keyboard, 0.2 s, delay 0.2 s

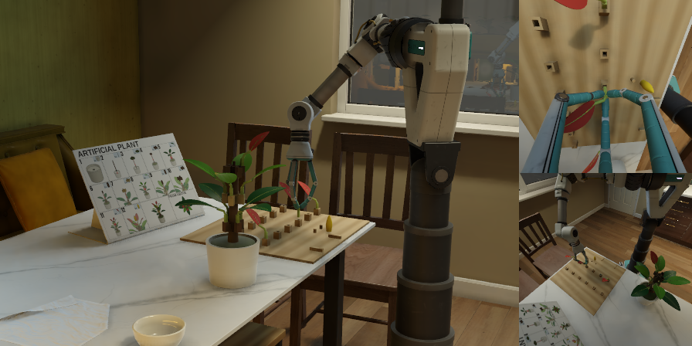R 129 622 2302, -1 98 -19, 53 -16 -83, 4, tips 0 -9 199, 8 5 199, -7 4 199. Base. Camera 698, 0 22 98, 100 -1 0

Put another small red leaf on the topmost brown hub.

> a1 r1 x4 index 1 -1 -1
